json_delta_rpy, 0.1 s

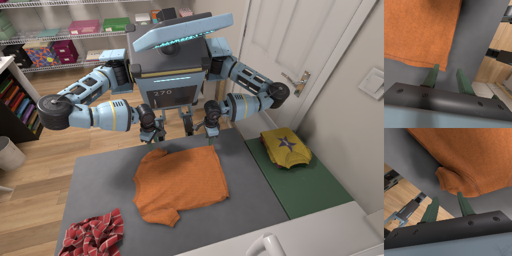R 298 -141 825, 1 1 -100, 86 -51 0, 44. L 326 151 816, 0 -1 -100, -100 -1 0, 42. Base. Camera 900 -72 1553, -67 15 -73, 22 98 0

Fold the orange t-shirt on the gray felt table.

{"right": {"position": {"x": -0.8, "y": 1.7, "z": -7.6}, "rotation": {"roll": 0.1, "pitch": -0.5, "yaw": -0.2}}, "left": {"position": {"x": 1.3, "y": -0.3, "z": -6.7}, "rotation": {"roll": 0.0, "pitch": -0.8, "yaw": -0.3}, "grip": 0.39}}
